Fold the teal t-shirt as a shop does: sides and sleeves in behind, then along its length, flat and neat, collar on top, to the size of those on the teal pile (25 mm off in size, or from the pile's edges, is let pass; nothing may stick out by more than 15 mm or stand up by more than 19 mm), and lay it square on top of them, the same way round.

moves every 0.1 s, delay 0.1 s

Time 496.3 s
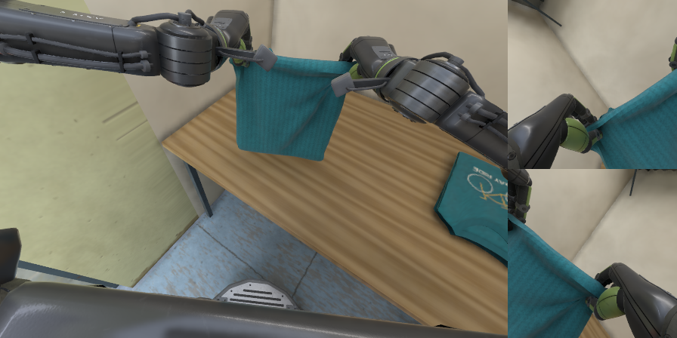C555 R551568360494580559500441581001t515541622i522558626m505558627r487550622l472551609e622569273 L496560367521580556481560422001t519466624i522448626m505451626r487453621l472451609e413522306 E506554

B512451453
B513446447
B514442443
B515440441
B516438438
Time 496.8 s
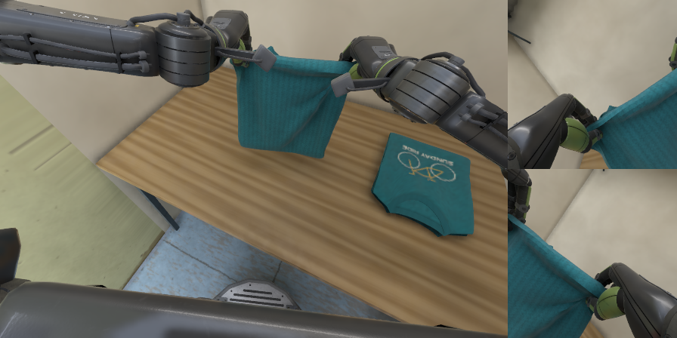C555 R550568359494580559500441581001t515541622i522557626m505558627r487550622l472551609e622569273 L495560366521580556481560422001t519466624i522448626m505452626r487453621l472451609e413522307 E506554

B515438438
B515438439
B514440442
B514444445
B513448449
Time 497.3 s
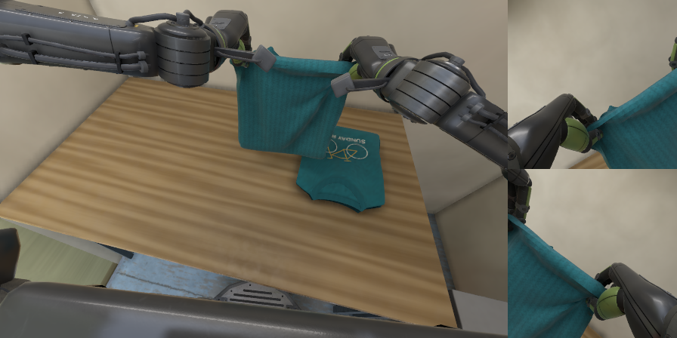C555 R550568359494580559500441581001t514541622i522557626m505558627r487550622l472551609e620569272 L495560366520580556481560422001t520466624i522448626m505452626r487453621l472451609e410522306 E506554

B512453453
B510460461
B509466467
B507474474
B505483482
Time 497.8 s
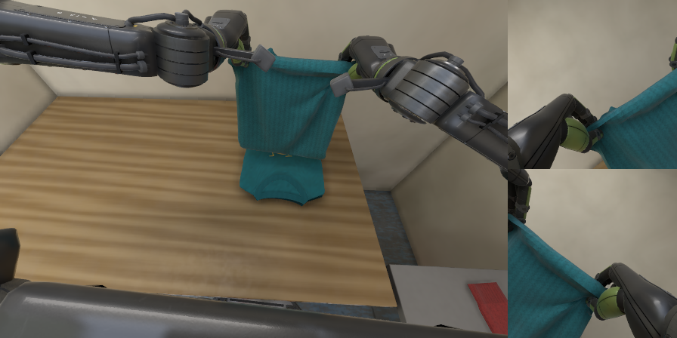C555 R549568359494580559500441581001t514542622i522557626m505558627r487550622l472551609e617569274 L495560366520580556481560422000t520466624i522448626m505452626r487453621l472451609e407522304 E506554

B503491491
Rt507537478
hold
hold
hold
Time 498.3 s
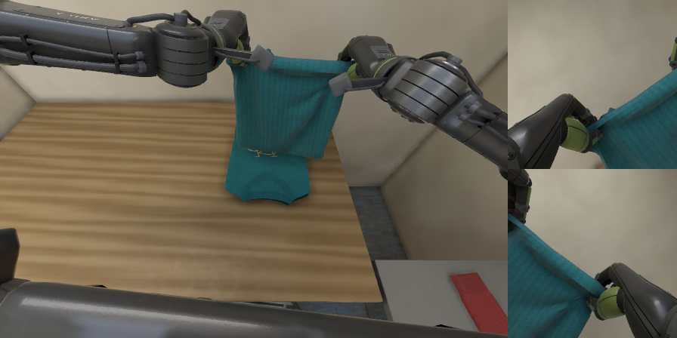C555 R549568359494580559500441581001t514542622i522557626m505559627r487550622l472551609e617569275 L495560367521580556481560422000t520466624i522448626m505452626r487453621l472451609e407522304 E506554

Ri498474488
hold
hold
Rl500499500
hold
